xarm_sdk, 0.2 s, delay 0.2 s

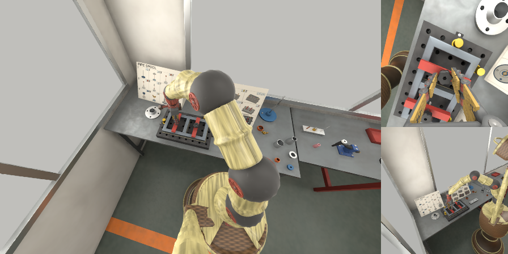R 530 338 108, -1 0 -100, 96 26 -1, 39. Base. Camera 42 201 890, 49 3 -87, 7 -100 0
arm.set_servo_cartesian([529.9, 337.7, 107.9, -179.6, -0.1, 105.3])
arm.set_gripper_position(253)
base.move(0.0, 0.0, 0.0)

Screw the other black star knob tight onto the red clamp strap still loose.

arm.set_servo_cartesian([531.7, 338.0, 107.8, -179.8, 0.5, 50.0])
arm.set_gripper_position(338)
base.move(0.0, -0.1, 0.0)
